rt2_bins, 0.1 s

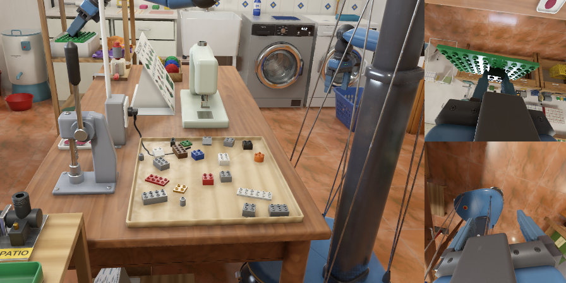R 253 -222 881, 0 0 -100, 0 -100 0, 94. L 643 728 1112, 36 56 -75, -84 54 0, 30. Base. Camera -757 1064 1353, 75 -50 -43, -54 -84 4

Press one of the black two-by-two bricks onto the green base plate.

0 128 128 128 128 128 128 0 124 120 129 128 128 132 202 128 128 128
